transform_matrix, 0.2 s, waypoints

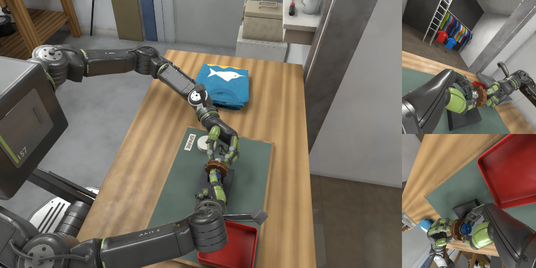R 595 33 93, -30 95 -5, 18 0 -98, 24, tips 15 28 124, 24 67 126, 6 67 125, -10 40 66, -21 39 60. L 593 95 94, -1 -97 -24, -100 3 -8, 18, tips 15 -30 124, 24 -63 125, 6 -64 126, -10 -40 66, -21 -39 60. Base. Camera 664 -398 742, -16 65 -74, 97 25 1
right matrix: 0.937 0.175 -0.302 0.595 0.307 0.000 0.952 0.033 0.167 -0.985 -0.054 0.093; gripper: 0.024; thumb: 0.015 0.028 0.124; index: 0.024 0.067 0.126; middle: 0.006 0.067 0.125; ring: -0.010 0.040 0.066; little: -0.021 0.039 0.060
left matrix: -0.083 -0.997 -0.006 0.593 -0.239 0.025 -0.971 0.095 0.968 -0.079 -0.240 0.094; gripper: 0.018; thumb: 0.015 -0.030 0.124; index: 0.024 -0.063 0.125; middle: 0.006 -0.064 0.126; ring: -0.010 -0.040 0.066; little: -0.021 -0.039 0.060
base: 0.000 0.000 0.000

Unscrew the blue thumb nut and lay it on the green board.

right matrix: 0.905 0.306 -0.296 0.594 0.311 -0.002 0.950 0.033 0.290 -0.952 -0.097 0.094; gripper: 0.006; thumb: 0.017 0.044 0.119; index: 0.023 0.058 0.123; middle: 0.006 0.059 0.122; ring: -0.010 0.040 0.063; little: -0.020 0.039 0.057
left matrix: 0.068 -0.997 -0.043 0.593 -0.241 0.026 -0.970 0.094 0.968 0.076 -0.239 0.094; gripper: 0.002; thumb: 0.016 -0.041 0.121; index: 0.023 -0.059 0.124; middle: 0.006 -0.059 0.123; ring: -0.010 -0.040 0.064; little: -0.021 -0.039 0.058
